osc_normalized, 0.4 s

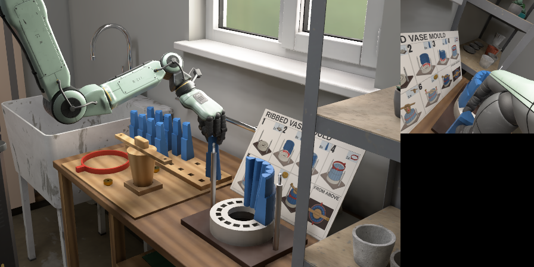R 539 -295 229, 17 -7 -98, -15 -99 5, 9, tips 20 35 148, 21 74 150, 9 53 76, -14 51 68. Camera -701 -1155 814, 75 56 -35, 59 -80 0

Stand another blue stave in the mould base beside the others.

[-0.207, -0.468, -0.008, -0.002, -0.001, -0.627, 1.00, 0.000, 0.000, 0.000, 0.000, 0.000, 0.000, 0.000, 0.000, 0.000, 0.000, 0.000, 0.000]
